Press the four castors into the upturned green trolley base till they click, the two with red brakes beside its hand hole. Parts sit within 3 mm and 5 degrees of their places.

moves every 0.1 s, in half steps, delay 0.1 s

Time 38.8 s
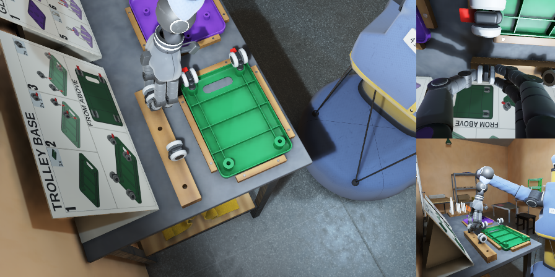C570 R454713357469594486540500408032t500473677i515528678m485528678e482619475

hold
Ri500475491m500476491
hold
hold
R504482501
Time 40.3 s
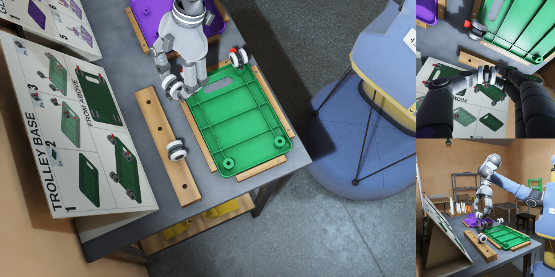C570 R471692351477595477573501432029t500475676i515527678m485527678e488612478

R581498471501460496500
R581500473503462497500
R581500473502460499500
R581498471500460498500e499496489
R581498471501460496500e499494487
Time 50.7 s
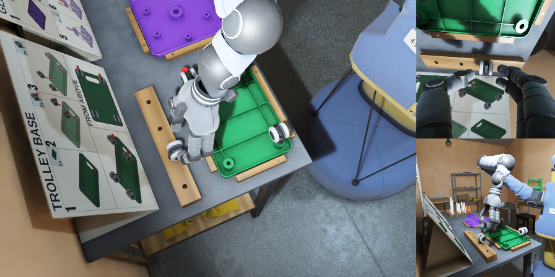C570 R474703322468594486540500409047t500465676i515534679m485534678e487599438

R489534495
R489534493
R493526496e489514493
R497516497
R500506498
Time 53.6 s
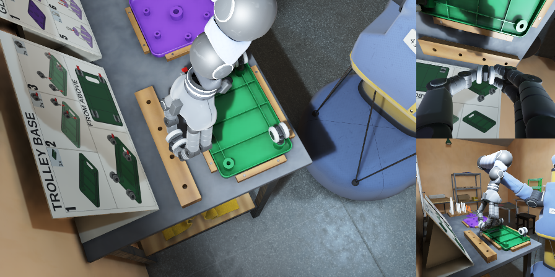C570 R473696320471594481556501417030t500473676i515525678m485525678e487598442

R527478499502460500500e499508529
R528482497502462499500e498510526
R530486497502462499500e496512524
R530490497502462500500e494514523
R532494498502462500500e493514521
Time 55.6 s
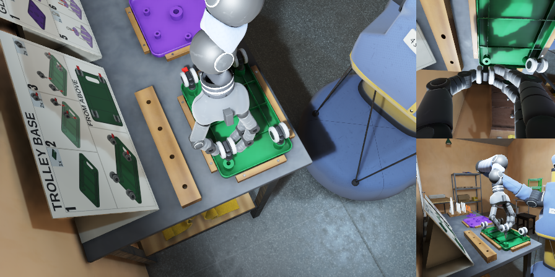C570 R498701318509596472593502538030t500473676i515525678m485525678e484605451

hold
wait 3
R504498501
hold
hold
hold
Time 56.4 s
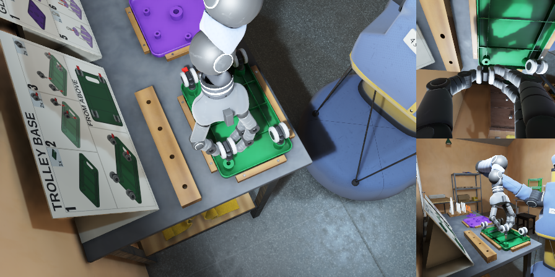C570 R498701318510596472592502538030t500473676i515525678m485525678e483606451

R502508499
R502518499500500498500
R502524499
R502522500
R504516501
R504508501
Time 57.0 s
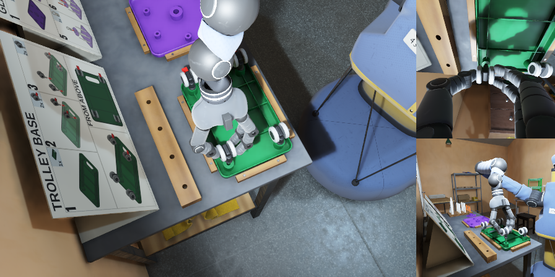C570 R498706318510596473592501538030t500473676i515525678m485525678e482608450

R504506499
R502506499
Re500502502
R502498500
hold
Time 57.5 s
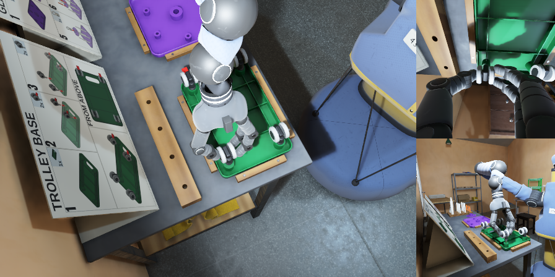C570 R498709318511596473592501538030t500473675i515525678m485525678e481609449

hold
R502508500
R502518500
R502522500
R502520500
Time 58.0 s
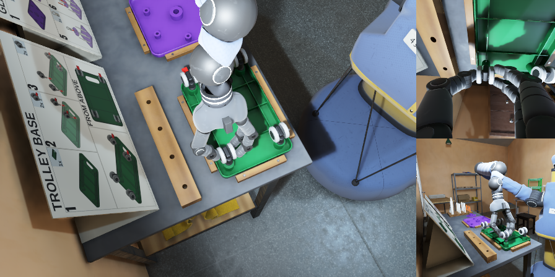C570 R498711318510596473592501538030t500473675i515525678m485525678e481610449

R504518501
R504516501
R502520499
R502520499
R502520500
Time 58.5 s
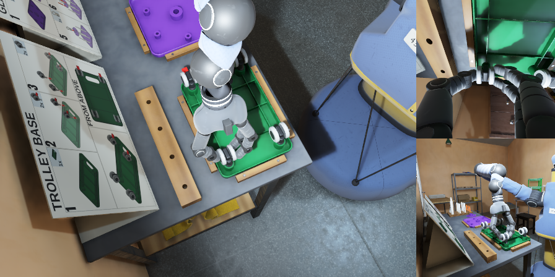C570 R498713318510595472592501538029t500473675i515525678m485525677e479612449

R502518500
R502512500e499502498
R502502500e502496500
R502496500
R504490501
R504488501
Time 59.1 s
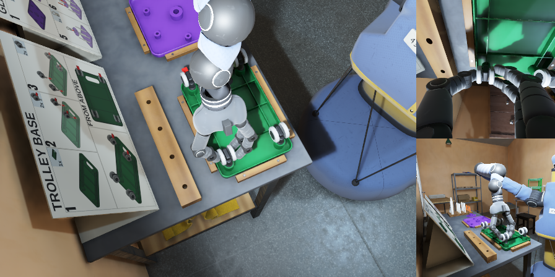C570 R498713318511596473592500538030t500473675i515525678m485526678e480611449

hold
hold
hold
R502500499
R502504499t500521492i500482494m500482494
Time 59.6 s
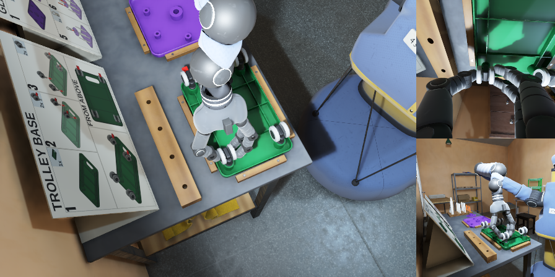C570 R498712318510596473592501538030t500473675i515525678m485526678e480610449

Rt500507498i500494498m500494498
R502500500t500499500i500501500m500501500
Rt500498500i500502500m500502500
Rt500497500i500503500m500503500
Rt500497500i500504500m500504500
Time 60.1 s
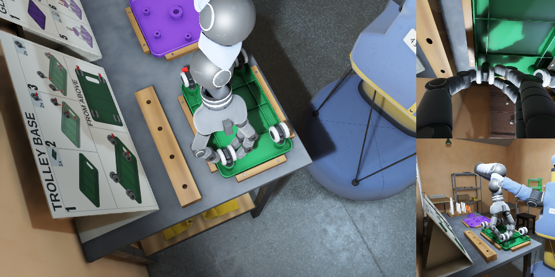C570 R498713318511596473592501538034t500471676i515527678m485528678e480611449

Rt500494500i500507500m500506500
Rt500496501
hold
Rt500499501i500501500
R502494500
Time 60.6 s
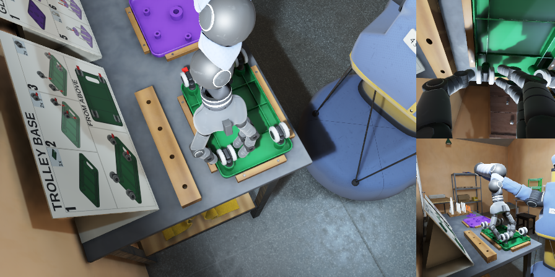C570 R498713318510596473592501538046t500465676i515534678m485534678e480611449

R501486502
R500474506
R499454512
R495432519e517482531
R494414523e526472537
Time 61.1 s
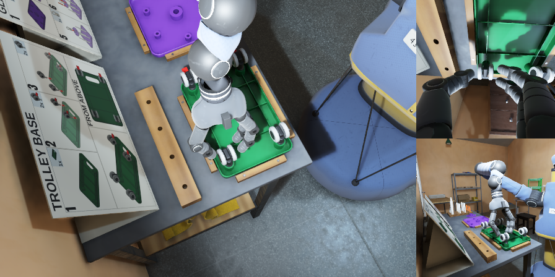C570 R497706320510596472592501538047t500465677i515534678m485534678e481610451

R496406526e528470536
R494412525e525476531
R495422521e521480524
R497444514e515486516
R500464508
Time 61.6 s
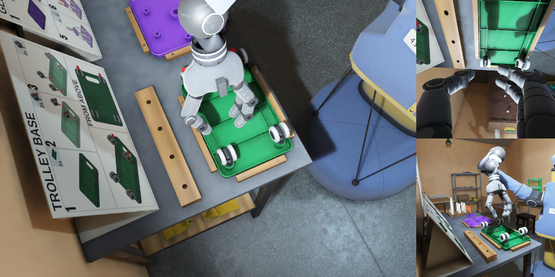C570 R495685326511595472592501538047t500465677i515534678m485534678e488603460

R501484504
hold
hold
hold
hold
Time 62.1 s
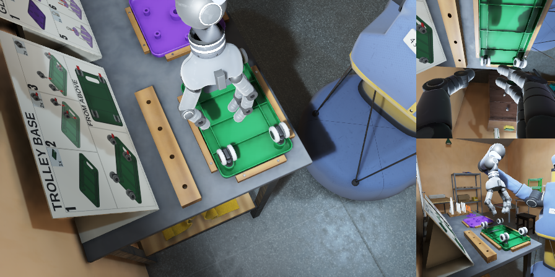C570 R495682327511596473592501538047t500465677i515534678m485534678e489601461

hold
hold
hold
hold
hold
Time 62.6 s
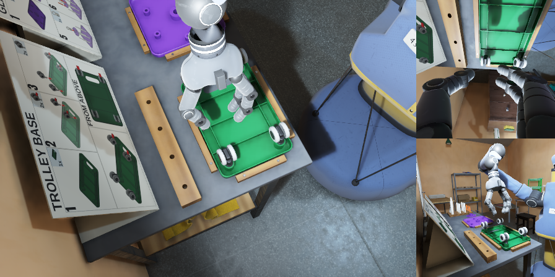C570 R495682327511596473592501538047t500465677i515534678m485534678e489601461

done
